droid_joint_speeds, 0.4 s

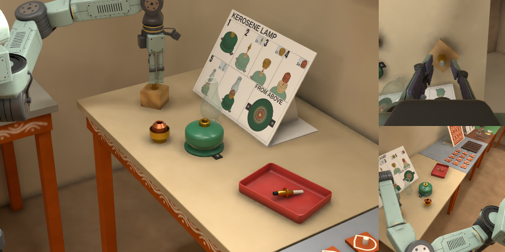R joints -62 103 81 94 76 98 -19, 735 122 104, 0 0 -100, 26 97 0, 40. Torso joints 564. Camera -151 -1477 959, 47 73 -50, 85 -53 1

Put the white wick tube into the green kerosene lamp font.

[-0.01, -0.06, 0.06, 0.05, 0.06, -0.07, -0.01, 0.66, 0.000]
